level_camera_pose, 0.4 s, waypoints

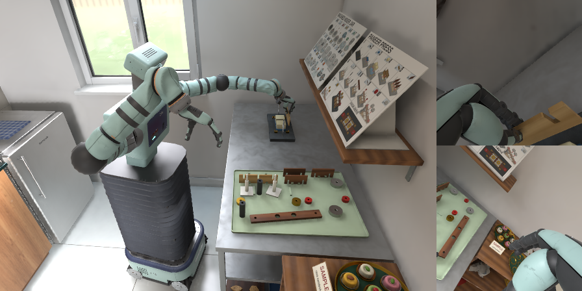R -63 438 664, 0 100 0, 96 0 -29, 81, tips 13 -10 103, 18 89 104, 3 90 105. L 379 751 1402, 8 99 7, -96 9 -25, 0, tips 10 -30 104, 20 -40 105, 7 -45 105. Base. Camera 874, -2 57 82, 100 4 0
R484609416500600500596500471081t500500500i500500500m500500500 L595688600508599507404509475000t500500500i500500500m500500500 B500500500

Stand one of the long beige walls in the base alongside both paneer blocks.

R484610416 L594688600508599509404510476000t504480492i498506497m497509495
